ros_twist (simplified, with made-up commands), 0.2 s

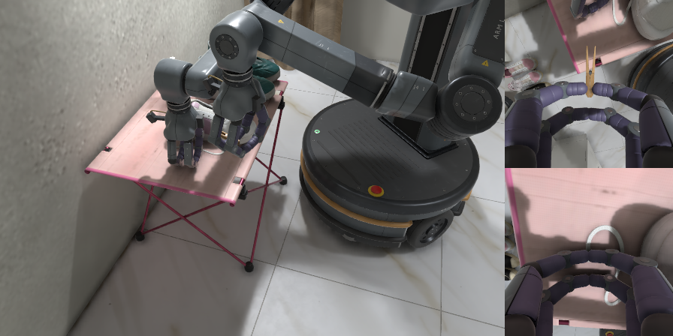R 692 -60 422, 0 0 -100, -57 -82 0, 0, tips 22 -7 157, 22 7 158, -22 7 158, -22 -7 158. L 611 128 580, 0 0 -100, -91 -42 0, 5, tips 22 13 156, 22 -12 156, -22 -6 154, -22 7 154. Camera 893 790 1196, -31 -66 -69, -90 44 -2

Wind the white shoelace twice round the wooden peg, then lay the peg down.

right_twist: {linear: {x: 0.002, y: 0.002, z: 0.029}, angular: {x: 0.00, y: 0.00, z: 0.00}}
right_gripper: {position: 0.000}
right_thumb: {thumb_x: 0.000, thumb_y: 0.000, thumb_z: 0.000}
right_index: {index_x: 0.000, index_y: 0.000, index_z: 0.000}
right_middle: {middle_x: 0.000, middle_y: 0.000, middle_z: 0.000}
right_ring: {ring_x: 0.000, ring_y: 0.000, ring_z: 0.000}
left_twist: {linear: {x: 0.000, y: 0.000, z: 0.000}, angular: {x: 0.00, y: 0.00, z: 0.00}}
left_gripper: {position: 0.000}
left_thumb: {thumb_x: 0.000, thumb_y: 0.000, thumb_z: 0.000}
left_index: {index_x: 0.000, index_y: 0.000, index_z: 0.000}
left_middle: {middle_x: 0.000, middle_y: 0.000, middle_z: 0.000}
left_ring: {ring_x: 0.000, ring_y: 0.000, ring_z: 0.000}
